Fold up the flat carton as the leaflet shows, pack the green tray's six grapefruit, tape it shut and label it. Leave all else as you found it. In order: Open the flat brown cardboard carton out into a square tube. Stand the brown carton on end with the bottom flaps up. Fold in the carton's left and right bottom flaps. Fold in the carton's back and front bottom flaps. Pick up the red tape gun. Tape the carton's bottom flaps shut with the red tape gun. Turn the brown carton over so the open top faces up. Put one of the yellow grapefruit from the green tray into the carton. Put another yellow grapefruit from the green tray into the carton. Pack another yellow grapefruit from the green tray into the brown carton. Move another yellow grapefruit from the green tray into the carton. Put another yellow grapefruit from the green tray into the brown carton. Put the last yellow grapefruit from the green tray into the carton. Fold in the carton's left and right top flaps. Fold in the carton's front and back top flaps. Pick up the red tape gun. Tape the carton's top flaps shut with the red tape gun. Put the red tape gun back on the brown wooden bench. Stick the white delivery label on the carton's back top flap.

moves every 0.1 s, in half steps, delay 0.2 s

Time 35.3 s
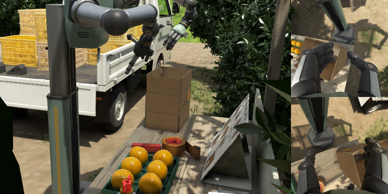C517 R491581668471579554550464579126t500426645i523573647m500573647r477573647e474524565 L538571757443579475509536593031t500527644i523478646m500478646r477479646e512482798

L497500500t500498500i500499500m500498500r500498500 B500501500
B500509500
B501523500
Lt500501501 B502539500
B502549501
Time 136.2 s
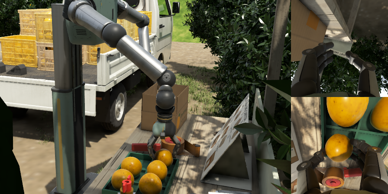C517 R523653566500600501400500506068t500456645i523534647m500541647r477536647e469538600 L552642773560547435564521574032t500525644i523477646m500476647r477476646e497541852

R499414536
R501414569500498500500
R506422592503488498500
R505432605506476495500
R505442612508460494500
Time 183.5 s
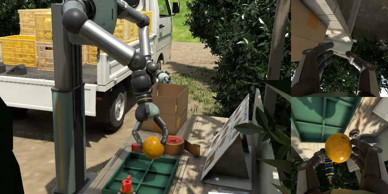C517 R512627545521587456597485519068t500455645i523537647m500541647r477533646e432524582 L552642773560546435564521574032t500525644i523477646m500476647r477476646e498541852

R512460618521452515500e496482498
R511462621519454513500e507482500
R511462621519456513500e520480503
R513464622519458513500e531486505
R514466621519458513500e538488507
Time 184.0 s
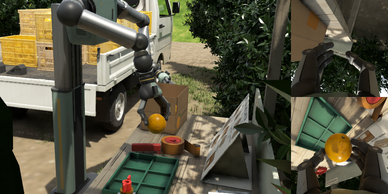C517 R515616578524596483582490556068t500455645i523537647m500541647r477533646e430517581 L552642773560546435564521574032t500525644i523477646m500476647r477476646e498541851

R514466624519458513500e547486510
R514466624519458513500e555482514
R514470621518460511500e560484518
R513472622518460511500e567484523
R514472624519460513500
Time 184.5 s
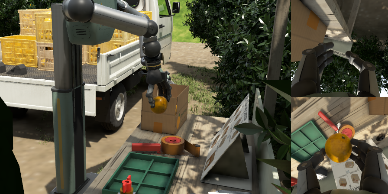C517 R519608611514599507556486582068t500455645i523537647m500541647r477533646e442513584 L552642773560547435564521574032t500525644i523477646m500476647r477476646e498541851

R514474621518458511500
R514476624518458511500
R513478622519458513500
R514478624521456515500e591492560
R514480621519454513500e592488572
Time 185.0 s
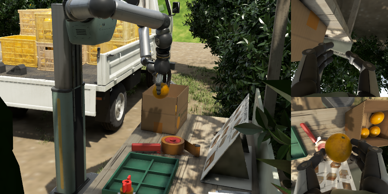C517 R524601646496596527523475594068t500455645i523537647m500541647r477533646e463511594 L552642773560547435564521574032t500525644i523477646m500476647r477476646e498541851

R514482621522452513500e592494582
R513484622522452513500e591500594
R514488624518456511500e587502602
R513496622514468509500e575508606
R511514616509484506500e557520592
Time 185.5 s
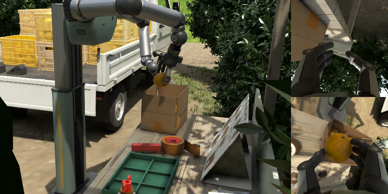C517 R528597680470588537486457589068t500455645i523537647m500541647r477533646e488509616 L552642773560546435564521574032t500525644i523477646m500476647r477476646e498541851

R507534604
R496570562
R488600521500500497500
R484614499
R483616497
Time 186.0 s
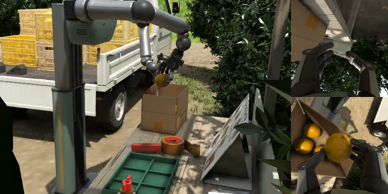C517 R529612702464585538480453586068t500455645i523537647m500541647r477533646e498520633 L552642773560546435564521574032t500525644i523477646m500476647r477476646e498541852

R484610502
R485598503
R485594503
R488588501
R490570500
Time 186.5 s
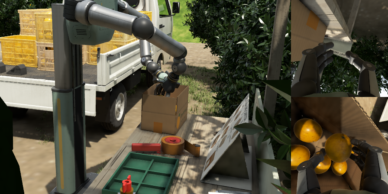C517 R526642703464585538480453586068t500455645i523537647m500541647r477533646e498539640 L552642773560546435564521574032t500525644i523477646m500476647r477476646e498541851

R492554499
R496536498
R496522498500500500500
R497508500
R497500500
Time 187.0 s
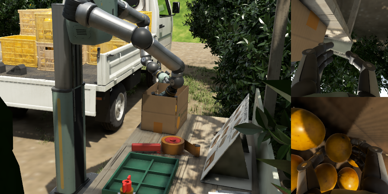C517 R524657703464585538480453586068t500455645i523537647m500541647r477533646e497548646 L552642773560546435564521574032t500525644i523477646m500476647r477476646e498541851

hold
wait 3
R496496498
R495496496e504494502
Re502494503
hold
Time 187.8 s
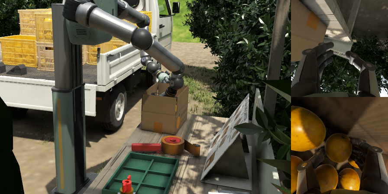C517 R524657703465585538480453586068t500455645i523537647m500541647r477533646e497548646 L552642773560546435564521574032t500525644i523477646m500476647r477476646e498541851

hold
hold
Rt500512499i500494499m500492499r500496499 L532486499495496524500
R497496500t500499500i500499500m500499500r500499500 L564474500491490549500
R499494498i500501500m500501500r500501500 L572468497491488559500
R500488497 L563468491490486561500
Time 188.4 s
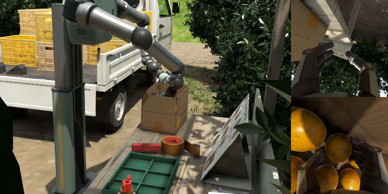C517 R524657703465585538480453586069t500454645i523537647m500542647r477534646e497547646 L557640773556551435559531575032t500525644i523477646m500476647r477476646e498536853

R504460495t500501500i500502500m500502500r500502500 L551468485492486560500
R510428493t500499500i500503500m500502500r500503500 L542468479491488559500
R516400491t500495500i500509500m500506500r500510500 L534470475491488559500
R517388493t500492500i500512500m500508500r500515500 L523472471492486560500
R515382494t500489500i500513500m500511500r500516500 L515472467492486560500
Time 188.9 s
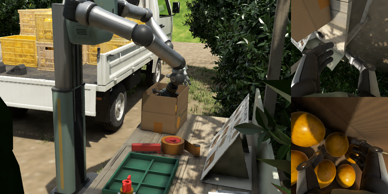C517 R526646702465585538480453586073t500453645i523539647m500544647r477536646e498539640 L572633769529570434523562575032t500525644i523477646m500476647r477476646e505531849

R508388494t500488500i500512500m500511500r500514500e507430482 L507474465491488559500
R506390495t500488500i500512500m500511500r500513500 L498476464490488557500
R502394493500502500500t500489500i500512499m500511499r500512500 L492476461491488559500
R491422474499508498500t500489500i500511499m500511499r500511500 L482478461491488559500
R479452451499514496500t500488500i500510500m500512500r500511500 L475478459491486559500e536510454
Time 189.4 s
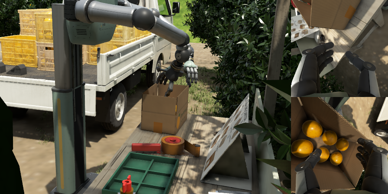C517 R530615701465586538480454586104t500438645i523558647m500559647r477558647e497520632 L574627760497571430475567570032t500525644i523477646m500476647r477476646e518532837

R471472437500518493500i500509500m500506501r500508500 L466482460491486559500e529514459
R467482435500518493500t500496500i500506500m500504500r500505500 L460484462490488557500
R465494439498518494500t500498500 L451488467490488557500
R465504442498520494500t500500499r500501500 L444488471489486560500
R465516446500522493500 L438492476491486559500
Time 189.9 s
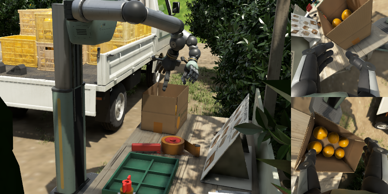C517 R525604687476588541490456589126t500425645i523573647m500572647r477572647e484517611 L566622749470555422434547559032t500525644i523477646m500476647r477476646e524537829

R467528452499526491500e436518443 L431494476490486557500
R478542477497528490500e453524463 L426496480489488555500
R488548501497526490500e474532482 L425498488490488554500
R497532510498516494500 L454498494493492535500
hold
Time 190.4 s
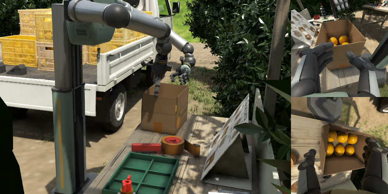C517 R518612676494590543508458590126t500425645i523573647m500573647r477573647e469523598 L547619743457527414412507546032t500525644i523477646m500476647r477476646e517548832

hold
hold
R496498498
hold
R494498499 L494496499
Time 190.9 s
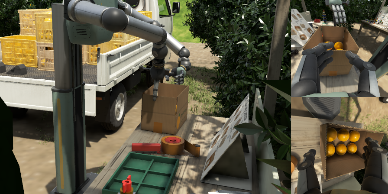C517 R518615677497591542511458590126t500425645i523573647m500573647r477573647e469524598 L544619743457521412410499544032t500525644i523477646m500476647r477476646e516550832

L494498499
L494498499
R497500500
hold
hold
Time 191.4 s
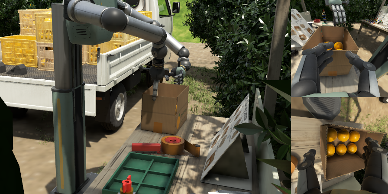C517 R518615677497591542511458590126t500425645i523573647m500573647r477573647e469525598 L543619743457521412410499544032t500525644i523477646m500476647r477476646e516550832

R508498521502500499500 L491500477
R517498544 L483502456
R520504555 L480508445
R519510553 L482512449
R517520550500500500500t500501501 L479520451r500500501
R513530545497498502500 L480528455
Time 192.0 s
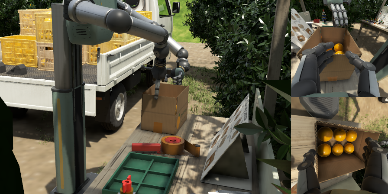C517 R522616686497590543511458590126t500424644i523573647m500573647r477573647e477527604 L540621734457521412410499544032t500525644i523477646m500476647r477477646e515554830

R510538540486498505500t500504502e554510564 L484536465r500499502
R508542534476498508500e562500581 L489538478r500498501
R508544531470496510500t500505503e561500594 L493540490r500498501
R504544526468494511500t500505503e558504604 L495536496
R501544522468494511500t500505502e550508605 L497526500r500498501e507506485
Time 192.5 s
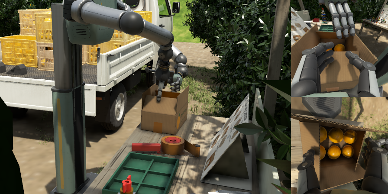C517 R525625697491595529512472595126t500423644i523573647m500573647r477573647e492528624 L537629725457521412410500544032t500525644i523477646m500476647r477477646e516560823

R499544516471496508500e537512602 L501512504r500498501
R498540511480496507500 L518494524504498499500
R498536507490498507500 L535480544506496498500
R497534502496500505500 L552476551509494496500
R497534500498500504500 L560480548512490493500r500501499
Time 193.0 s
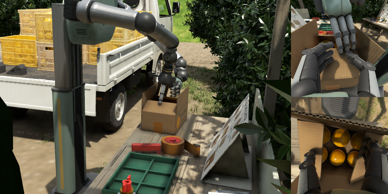C517 R526636702481598504509497600126t500426645i523573647m500573647r477574646e501531647 L540632728458522412410499543032t500525644i523477646m500476647r477475647e518558824

R496530498 L565484544515488494500
R495526496t500501500 L562484541515488494500
R495518496500500500500 L538488524
hold
Rt500500501
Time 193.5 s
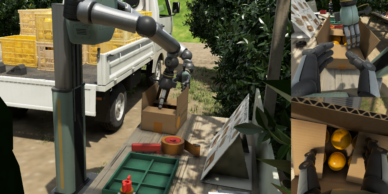C517 R526642703479598503509499600126t500427646i523573647m500573647r477573647e501535650 L557628740468535412406500534032t500525644i523477646m500476647r477476647e519551827

Rt500500501 L496498498
Rt500499500 L504498495
L533498478
Rt500499499 L564498458
L556498444
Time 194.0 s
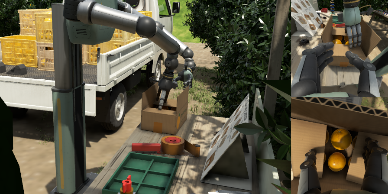C517 R526642703479598503509499600126t500427646i523573647m500573647r477573647e501535650 L559628740468535412406500534032t500525644i523477646m500476647r477476646e522551823

L528498443502498499500
Rt500499499 L502498449
L488498459
L484496465499500498500
L486496468
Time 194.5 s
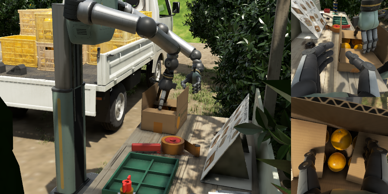C517 R526643703479598503509499600126t500426645i523573647m500573647r477573647e501535650 L568628726468535412406500534032t500525644i523477646m500476647r477476646e527554811

Rt500499500 L491498477
hold
hold
hold
hold
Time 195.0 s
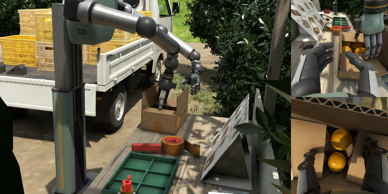C517 R526642703479598503509499600126t500425645i523573647m500573647r477573647e501535650 L566628721468535412406500534032t500525644i523477646m500476647r477476646e527555810

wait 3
Lt500497500i500503500m500503500r500503500
Lt500496500i500504500m500505500r500505500
Li500504500m500505500
Rr500500499 Lt500496500i500504500m500505500r500505500
Lt500496500i500504500m500505500r500505500
Lt500496500i500504500m500505500r500505500
